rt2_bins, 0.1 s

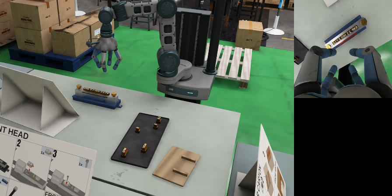R 338 -326 1048, 1 -1 -100, -99 -15 -1, 60, tips 0 -39 157, 39 0 158, 0 39 158, -39 0 157. Base. Camera 1657 306 1703, -83 -26 -50, -32 95 4

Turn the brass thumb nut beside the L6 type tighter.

0 127 127 128 128 128 128 160 128 128 128 128 128 128 128 128 128 128 128 128 128 128 128
